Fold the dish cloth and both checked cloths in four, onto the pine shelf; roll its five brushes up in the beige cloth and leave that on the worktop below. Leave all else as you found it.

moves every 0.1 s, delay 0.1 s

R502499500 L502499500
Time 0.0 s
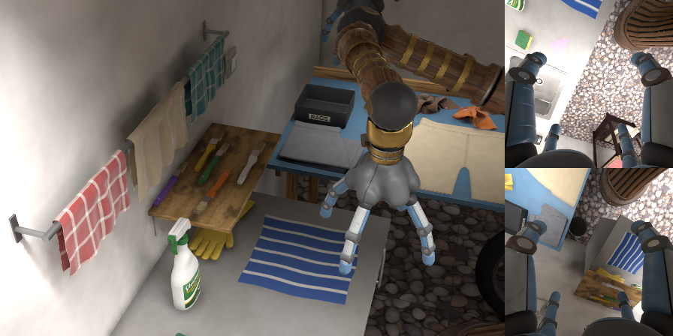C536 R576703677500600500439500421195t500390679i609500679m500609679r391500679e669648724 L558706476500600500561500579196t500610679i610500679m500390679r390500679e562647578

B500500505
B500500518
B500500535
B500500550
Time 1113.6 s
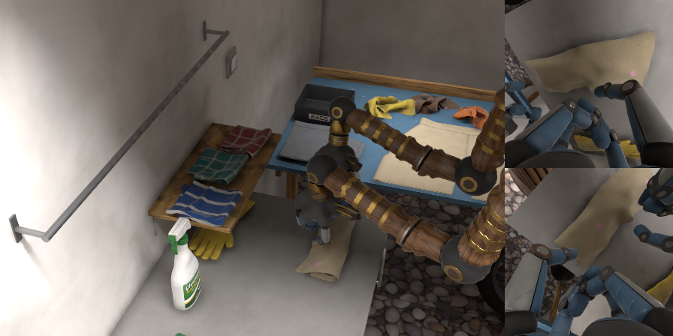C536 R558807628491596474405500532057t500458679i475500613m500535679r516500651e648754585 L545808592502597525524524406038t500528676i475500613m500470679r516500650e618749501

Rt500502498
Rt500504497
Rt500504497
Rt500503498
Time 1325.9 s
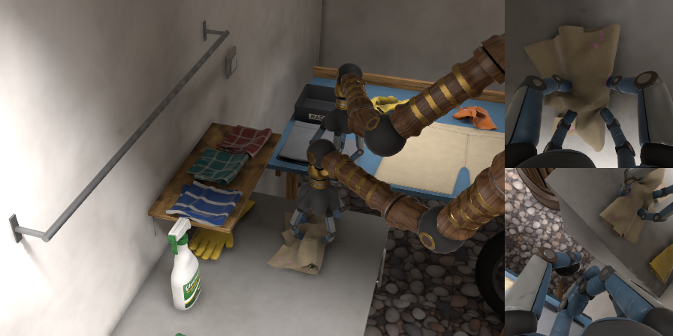C536 R566799664488593465405500532073t500468679i475500613m500561681r514500653e585722585 L545816602499600501588501547077t500552677i548495676m502456676r459502675e607741516

L502498497t500492499i488505498m499508499r507499499
L501497498t500493500i492501499m499507499r507500499
L501496498t500493499i492500498m500508498r508500498
L502496498i494500499m500506499r506500499
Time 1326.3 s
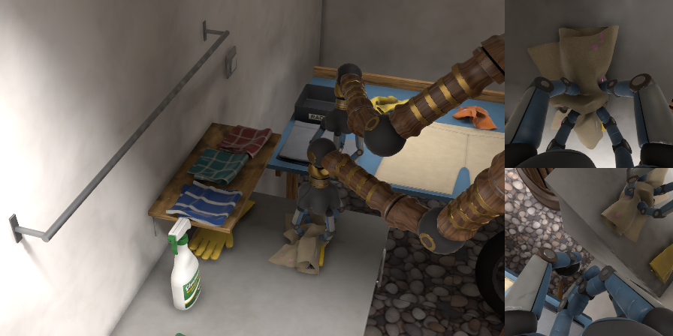C536 R565799664488593465405500532073t500468679i475500613m500561681r514500653e585722585 L545816601499600501588501547058t500543676i536500675m500465674r465500674e608741516

Lt500498500i499500501m500502501r501500501
Lt500501502i503500503m500498503r497500503
Lt500502502i505500503m500495503r495500503
Lt500502502i505500503m500496503r496500503
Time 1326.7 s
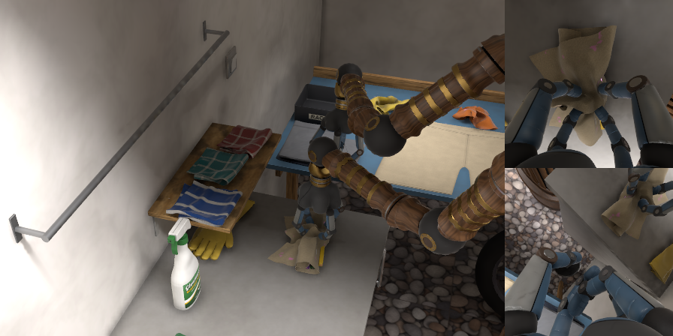C536 R566799664488593465405500532073t500468679i475500613m500561681r514500653e585722585 L546815601499600500588501547049t500538676i532500675m500470675r470500675e608741516

Lm500497502r497500502
Lt500501501i503500501m500497501r498500501
Li502500501m500498501
Lr499500501
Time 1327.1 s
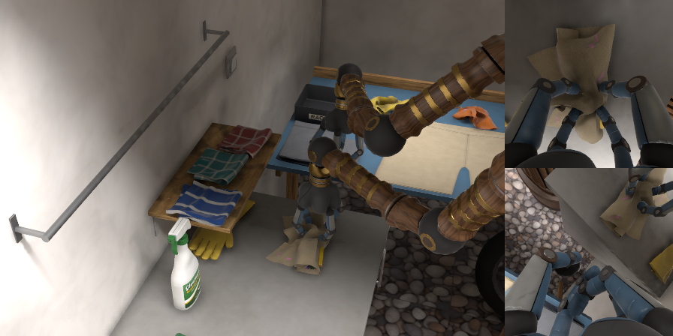C536 R566799664488593465405500532073t500468679i475500613m500561681r514500653e585722585 L546815601499600500588501547055t500540678i536500678m500466678r465500677e608741516

Lr498500501
hold
Li501500500m500499500
hold
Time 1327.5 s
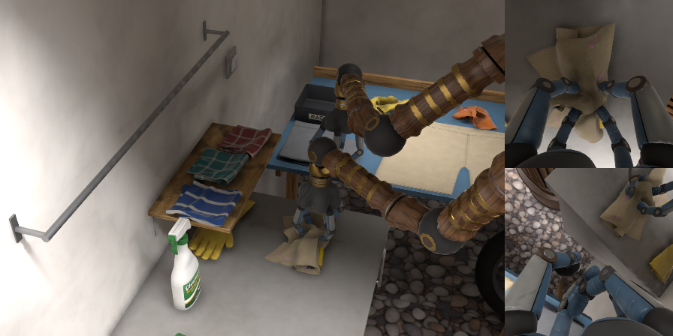C536 R566799664488593465405500532073t500468679i475500613m500561681r514500653e585722585 L546815601499600500588501547057t500541678i538500678m500464678r464500678e608741516

hold
hold
hold
Lt500501500
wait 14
Lt500500501i501500501m500499501
Lt500509502i510500502m500489502r489500502
Lt500526502i528500502m500471502r471500502
Lt500532501i538500500m500460500r460500501
Lt500529499i532500499m500466499r466500499
